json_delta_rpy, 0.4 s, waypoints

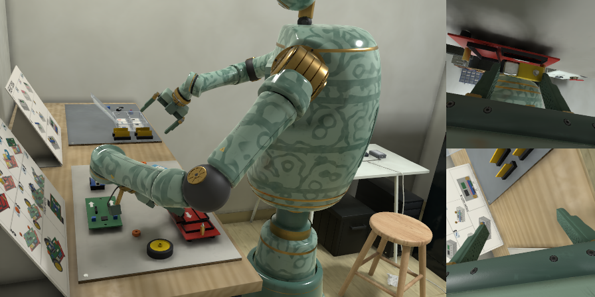R 529 -284 983, 69 -6 -72, -72 -22 -66, 110. L 311 215 914, -67 -44 -60, 55 -83 0, 63. Base. Camera 72 1141 1410, 13 -94 -33, -98 -17 9

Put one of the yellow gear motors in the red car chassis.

{"right": {"position": {"x": 0.0, "y": 0.0, "z": 0.1}}, "left": {"position": {"x": -1.2, "y": 0.5, "z": -10.2}, "rotation": {"roll": -0.4, "pitch": 0.6, "yaw": 0.0}, "grip": 0.48}}
